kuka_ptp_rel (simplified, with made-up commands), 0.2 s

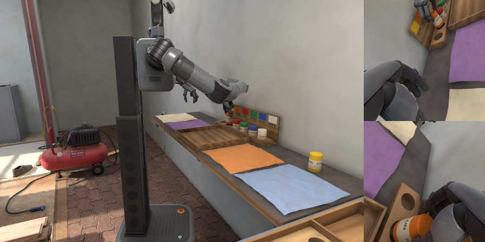R joints 54 14 -61 76 -115 53 138, 462 203 901, 25 2 -97, -13 99 -1, 36, tips 17 18 123, 26 71 125, 6 70 124, -14 42 56. L joints 42 141 -120 126 27 28 27, 220 519 936, 5 8 -100, -89 46 -1, 54, tips 17 -12 124, 27 -82 125, 6 -82 125, -13 -40 67. Torso joints 710. Base. Camera 190 -1204 1218, -2 97 -25, 100 2 -1

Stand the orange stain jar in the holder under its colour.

R: PTP_REL {A1 -0.14, A2 -0.08, A3 -0.08, A4 -0.29, A5 0.01, A6 -0.21, A7 -0.26}
R: GRIP(21.4)
L: PTP_REL {A1 0.01, A2 -0.03, A3 -0.03, A4 -0.06, A5 0.02, A6 0.06, A7 -0.02}
L: GRIP(53.7)
